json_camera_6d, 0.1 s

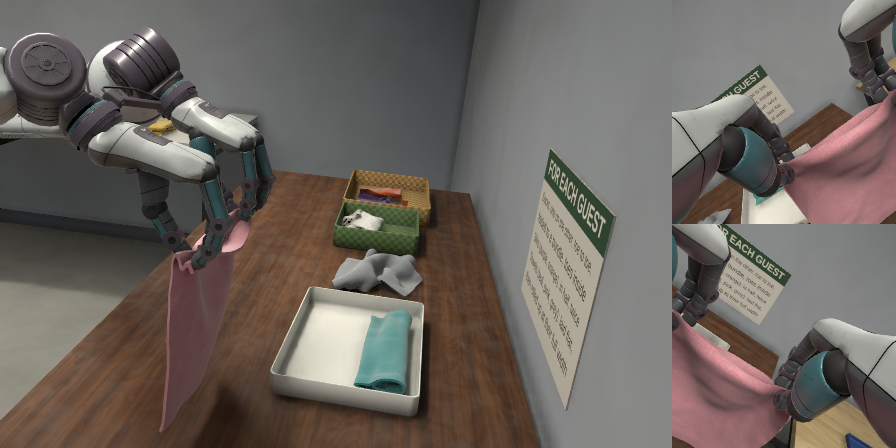R -173 31 768, 15 95 29, 99 -11 -13, 2, tips 22 46 153, 29 69 154, 6 68 154. L -144 -25 934, 15 95 29, -96 7 26, 0, tips 22 -48 152, 30 -69 155, 6 -67 154. Base. Camera 1402, 9 -94 -33
{"right": {"position": [-0.173, 0.031, 0.768], "rotation": [0.090, -0.305, 0.948, 0.985, -0.113, -0.129], "gripper": 0.002, "thumb": [0.022, 0.046, 0.153], "index": [0.029, 0.069, 0.154], "middle": [0.006, 0.068, 0.154]}, "left": {"position": [-0.144, -0.025, 0.934], "rotation": [-0.227, 0.319, -0.920, -0.963, 0.070, 0.262], "gripper": 0.000, "thumb": [0.022, -0.048, 0.152], "index": [0.030, -0.069, 0.155], "middle": [0.006, -0.067, 0.154]}, "base": [0.000, 0.000, 0.000]}

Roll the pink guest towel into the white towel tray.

{"right": {"position": [-0.156, 0.023, 0.788], "rotation": [0.090, -0.299, 0.950, 0.984, -0.119, -0.131], "gripper": 0.000, "thumb": [0.023, 0.057, 0.149], "index": [0.030, 0.061, 0.151], "middle": [0.006, 0.065, 0.153]}, "left": {"position": [-0.128, -0.033, 0.953], "rotation": [-0.227, 0.317, -0.921, -0.962, 0.074, 0.263], "gripper": 0.000, "thumb": [0.022, -0.058, 0.149], "index": [0.030, -0.060, 0.152], "middle": [0.006, -0.064, 0.152]}, "base": [0.000, 0.000, 0.000]}
